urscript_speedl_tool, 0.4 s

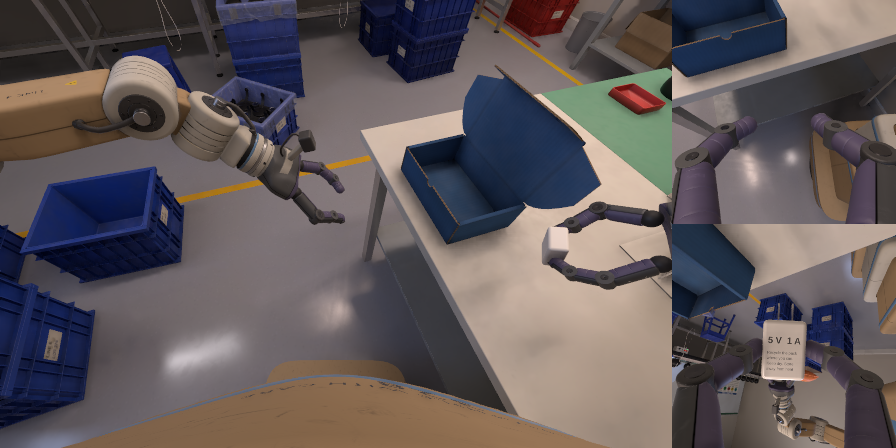R 314 345 192, -64 71 30, -31 12 -94, 32, tips 0 -25 146, 0 24 146. L 2 397 313, 74 67 0, 0 0 -100, 49, tips 0 33 146, 0 -33 147. Base. Head 0 56. Camera 1337, 0 83 56, 100 0 0

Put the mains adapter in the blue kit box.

speedl(in_tool([-0.110, -0.080, 0.077, -0.35, 0.19, -1.06]), a=5) # right
rq_move(220) # right
set_thumb([0.000, 0.000, 0.000]) # right
set_index([0.000, 0.000, 0.000]) # right
speedl(in_tool([0.000, 0.000, 0.000, 0.00, 0.00, 0.00]), a=5) # left
rq_move(155) # left
set_thumb([0.000, 0.000, 0.000]) # left
set_index([0.000, 0.000, 0.000]) # left
set_base([0.000, 0.000, 0.000])
set_head([0.00, 0.00])
